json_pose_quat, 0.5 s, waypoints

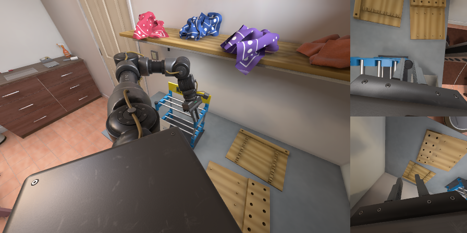R 484 -95 466, 41 8 -91, -83 43 -34, 33. L 394 455 299, 16 -37 -91, -91 -41 0, 21. Base. Head 66 45. Camera 103 75 787, 27 65 -71, 92 -40 -1
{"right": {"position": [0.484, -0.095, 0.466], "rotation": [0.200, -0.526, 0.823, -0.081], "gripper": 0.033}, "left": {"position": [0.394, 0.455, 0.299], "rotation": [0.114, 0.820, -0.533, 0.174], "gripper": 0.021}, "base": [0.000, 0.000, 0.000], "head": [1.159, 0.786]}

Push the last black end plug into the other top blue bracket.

{"right": {"rotation": [0.200, -0.529, 0.820, -0.082]}, "left": {"position": [0.394, 0.455, 0.302], "rotation": [0.114, 0.821, -0.533, 0.172], "gripper": 0.044}, "head": [1.157, 0.787]}
